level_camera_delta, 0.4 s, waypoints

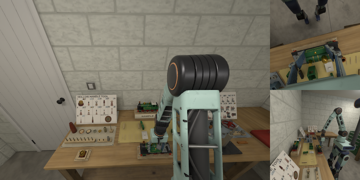R 146 662 355, 0 100 1, -100 0 -4, 83. Base. Camera 761, 0 48 88, 100 0 0

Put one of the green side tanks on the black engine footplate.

R500508500500500500489 B500500500
